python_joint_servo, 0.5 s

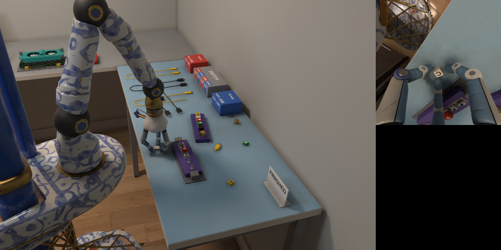R joints -5 14 -17 142 9 25 -4, 338 -54 15, 0 -1 -100, 96 -27 1, 29, tips 0 -22 147, 20 11 146, -20 11 146. Torso joints 486. Base. Camera -258 -909 806, 55 63 -55, 76 -66 1
arm.servo_j([-0.094, 0.244, -0.299, 2.478, 0.160, 0.430, -0.069])
arm.gripper.move(0.029)
arm.move_thumb(0.000, -0.022, 0.147)
arm.move_index(0.020, 0.011, 0.146)
arm.move_middle(-0.020, 0.011, 0.146)
torso.move(0.486)
base.move(0.000, 0.000, 0.000)

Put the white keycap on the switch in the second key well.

arm.servo_j([-0.095, 0.239, -0.300, 2.480, 0.158, 0.430, -0.068])
arm.gripper.move(0.016)
arm.move_thumb(0.000, -0.014, 0.146)
arm.move_index(0.013, 0.008, 0.146)
arm.move_middle(-0.013, 0.008, 0.146)
